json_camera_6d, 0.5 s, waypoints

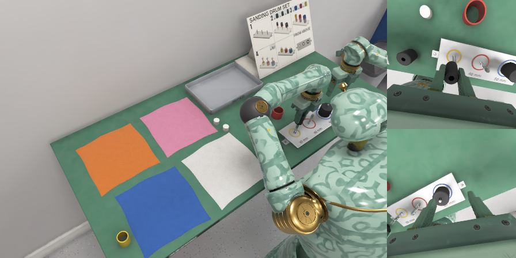R 609 -161 1242, -1 65 76, 94 -26 24, 68. L 421 -43 1152, 0 66 75, 82 -44 38, 26. Base. Camera 958, 0 -65 -76
{"right": {"position": [0.609, -0.161, 1.242], "rotation": [-0.354, -0.712, 0.606, 0.935, -0.265, 0.236], "gripper": 0.068}, "left": {"position": [0.421, -0.043, 1.152], "rotation": [-0.579, -0.614, 0.537, 0.816, -0.437, 0.379], "gripper": 0.026}, "base": [0.000, 0.000, 0.000]}

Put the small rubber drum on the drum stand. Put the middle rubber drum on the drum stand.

{"right": {"position": [0.609, -0.161, 1.242], "rotation": [-0.354, -0.712, 0.606, 0.935, -0.265, 0.235], "gripper": 0.068}, "left": {"position": [0.427, -0.044, 1.158], "rotation": [-0.579, -0.615, 0.535, 0.815, -0.441, 0.375], "gripper": 0.000}, "base": [0.000, 0.000, 0.000]}
